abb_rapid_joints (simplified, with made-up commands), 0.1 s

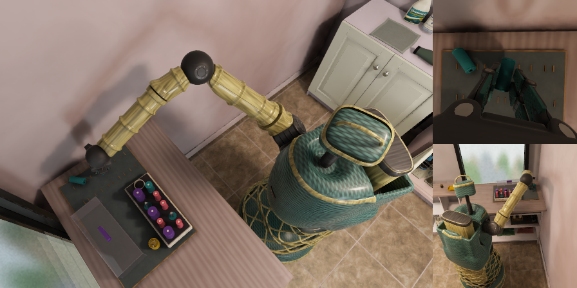R joints 135 19 24 84 121 57 115, 911 -288 77, 25 -28 -93, -96 -22 -19, 29. Torso joints 413. Base. Camera 571 294 1212, -14 -45 -88, -97 25 3
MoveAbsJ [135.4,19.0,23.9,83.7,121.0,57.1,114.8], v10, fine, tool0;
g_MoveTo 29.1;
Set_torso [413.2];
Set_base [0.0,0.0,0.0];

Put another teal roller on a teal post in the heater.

MoveAbsJ [139.3,22.8,27.0,87.5,125.5,56.5,117.5], v300, fine, tool0;
g_MoveTo 21.1;
Set_base [0.2,0.0,0.0];
